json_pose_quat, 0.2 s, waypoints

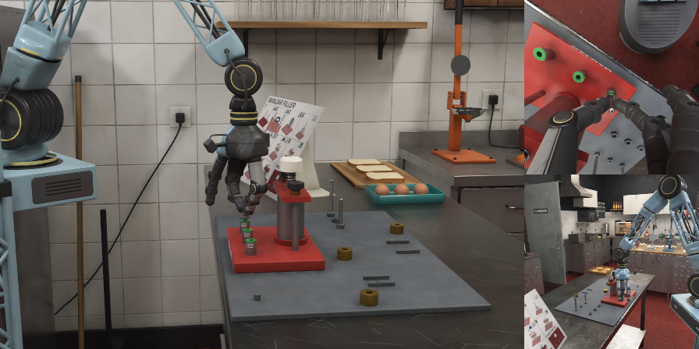R 403 -364 104, 0 -1 -100, 6 100 -1, 5, tips 0 -16 175, 30 94 176, 0 13 178, -30 94 176. Base. Camera -505 -1506 465, 63 75 -20, 77 -64 0
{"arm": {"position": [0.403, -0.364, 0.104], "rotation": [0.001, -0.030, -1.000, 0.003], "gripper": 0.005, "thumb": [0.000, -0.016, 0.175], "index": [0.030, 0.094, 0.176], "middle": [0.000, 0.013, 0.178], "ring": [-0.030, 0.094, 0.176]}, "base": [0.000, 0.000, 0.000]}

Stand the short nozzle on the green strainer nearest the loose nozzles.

{"arm": {"position": [0.402, -0.365, 0.097], "rotation": [0.001, -0.031, -1.000, 0.003], "gripper": 0.000, "thumb": [0.000, -0.007, 0.172], "index": [0.030, 0.095, 0.176], "middle": [0.000, 0.000, 0.172]}}
